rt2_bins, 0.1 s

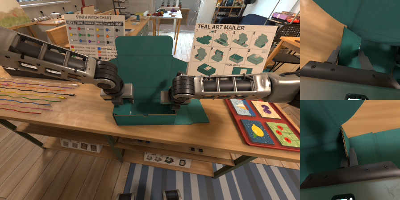R 477 -118 18, 52 -2 -86, -4 -100 0, 2. L 474 90 47, 42 -6 -91, -6 -100 4, 56. Base. Head -3 45. Camera 120 -4 401, 71 -4 -70, -5 -100 0

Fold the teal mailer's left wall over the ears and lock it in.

0 128 128 128 128 128 128 255 129 128 128 129 125 127 127 128 128 128 128 128
